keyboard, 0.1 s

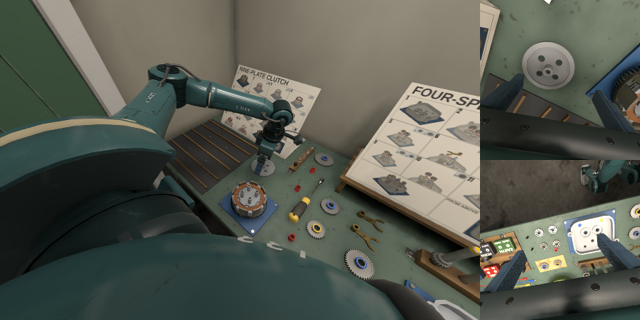R 438 152 -279, 0 100 0, -72 0 69, 110. L 86 444 420, -14 99 5, -39 -1 -92, 107. Base. Head 44 46. Camera 504, 0 72 69, 100 0 0

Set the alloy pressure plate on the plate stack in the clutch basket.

L> d3 f6 w6 k1 l2
